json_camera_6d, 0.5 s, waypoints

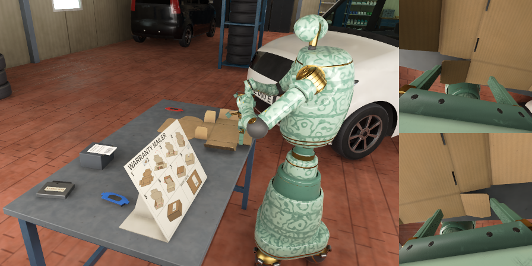R 296 -95 1905, -6 94 33, 22 -31 92, 110. L 233 21 1655, -1 86 51, 23 -49 84, 110. Base. Camera 1571, 4 -90 -43
{"right": {"position": [0.296, -0.095, 1.905], "rotation": [-0.973, -0.131, 0.192, 0.225, -0.311, 0.924], "gripper": 0.110}, "left": {"position": [0.233, 0.021, 1.655], "rotation": [-0.974, -0.124, 0.191, 0.228, -0.495, 0.839], "gripper": 0.110}, "base": [0.000, 0.000, 0.000]}

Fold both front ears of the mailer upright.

{"right": {"position": [0.299, -0.080, 1.926], "rotation": [-0.974, -0.125, 0.189, 0.202, -0.105, 0.974], "gripper": 0.110}, "left": {"position": [0.230, 0.046, 1.652], "rotation": [-0.971, -0.127, 0.200, 0.234, -0.662, 0.712], "gripper": 0.110}, "base": [0.000, 0.000, 0.000]}
